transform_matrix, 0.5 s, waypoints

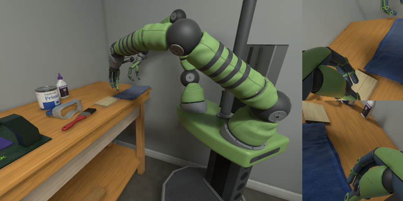R 297 -662 1040, -9 5 -99, 100 1 -9, 41, tips 15 13 146, 23 69 144, 6 69 144. L 519 -349 1076, 1 -6 -100, -23 97 -6, 41, tips 15 -12 146, 23 -69 144, 6 -69 144. Camera 639 517 1324, -35 -86 -37, -93 38 1
right matrix: -0.001 0.996 -0.095 0.297 0.999 0.005 0.048 -0.662 0.049 -0.094 -0.994 1.040; gripper: 0.041; thumb: 0.015 0.013 0.146; index: 0.023 0.069 0.144; middle: 0.006 0.069 0.144
left matrix: -0.974 -0.225 0.011 0.519 -0.226 0.972 -0.061 -0.349 0.003 -0.062 -0.998 1.076; gripper: 0.041; thumb: 0.015 -0.012 0.146; index: 0.023 -0.069 0.144; middle: 0.006 -0.069 0.144

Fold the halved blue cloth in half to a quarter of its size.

right matrix: -0.409 0.912 -0.034 0.281 0.912 0.409 0.027 -0.664 0.038 -0.020 -0.999 1.045; thumb: 0.015 0.012 0.146; index: 0.023 0.069 0.143; middle: 0.006 0.068 0.143
left matrix: -0.997 -0.071 0.009 0.533 -0.071 0.993 -0.097 -0.315 -0.002 -0.097 -0.995 1.086
